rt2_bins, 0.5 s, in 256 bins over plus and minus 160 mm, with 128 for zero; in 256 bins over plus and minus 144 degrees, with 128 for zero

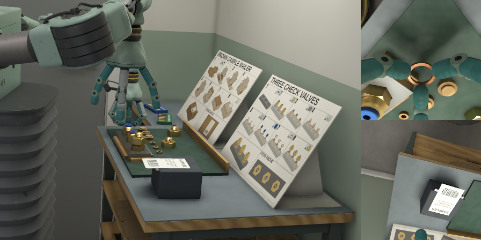R 403 -134 257, 0 0 -100, 0 100 0, 142, tips 0 -82 147, 71 41 147, -71 41 147. L 372 482 42, 0 0 -100, -1 100 0, 26, tips 0 22 132, 18 -10 132, -17 -10 132. Base. Camera 502 -1452 572, 2 97 -25, 100 0 7

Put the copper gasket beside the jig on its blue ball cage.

0 128 128 128 128 128 128 0 128 128 128 128 128 128 128 128 128 134 81 143 128 128 128 236 128 128 128 128 128 128 128 128 128 128 128 128
